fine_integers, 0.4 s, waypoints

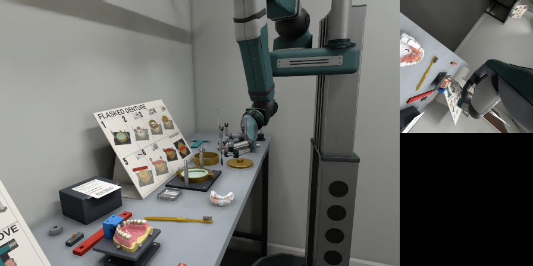R 263 398 162, 85 46 -27, -52 83 -21, 0, tips 18 36 106, 19 51 108, 6 45 63. Base. Camera 134 1056 364, 26 -94 -22, -97 -25 -4
26320,39757,16178,-6482,17364,1953,0,1794,3564,10632,1916,5099,10803,627,4475,6283,0,0,0

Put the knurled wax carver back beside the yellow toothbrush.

26330,39757,16179,-6335,17344,2002,0,1894,4472,10220,2118,4081,10000,621,4486,6350,5710,232,717
